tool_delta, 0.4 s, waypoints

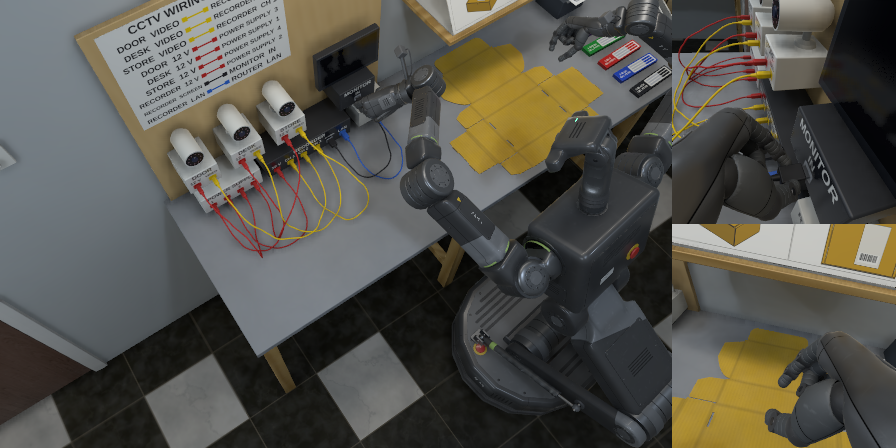R 568 1190 1117, -42 88 -21, -44 0 90, 14, tips 15 26 125, 15 67 125, 6 43 74, -10 40 66, -21 39 60. L 37 1276 1030, -37 74 56, 81 -3 58, 6, tips 14 -32 124, 15 -61 125, 7 -45 63, -10 -43 56, -22 -42 51. Base. Camera 2246, -3 89 45, 100 3 0

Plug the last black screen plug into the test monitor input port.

R500500500500500500500t500499500i500499500m500500500r500500500l500500500 L507503507502501484494t505472489i506529487m500500500r500500499l500500500 B500500500
